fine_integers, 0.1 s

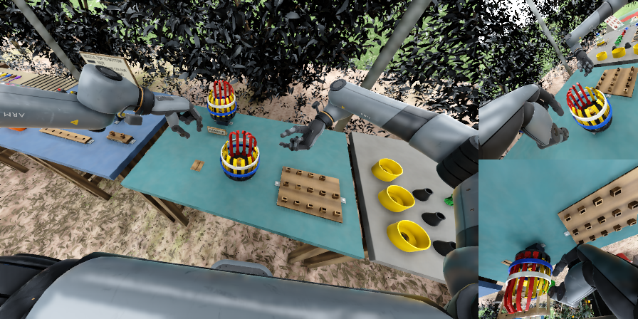R 560 -112 194, -27 96 -2, -41 -14 -90, 8, tips 17 29 124, 25 64 125, 6 43 74, -13 40 66. L 482 197 283, 6 -20 -98, -73 66 -18, 12, tips 17 -26 124, 25 -66 125, 6 -44 74, -13 -40 67. Base. Camera 125 8 623, 60 7 -79, 11 -99 0
56026,-11176,19414,-16161,1391,5589,842,1665,2859,12374,2500,6357,12493,560,4344,7435,-1313,4045,6615,48156,19702,28333,12500,-28293,3239,1180,1706,-2641,12367,2523,-6588,12461,560,-4353,7444,-1312,-4043,6675,0,0,0

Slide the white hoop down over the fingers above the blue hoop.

done
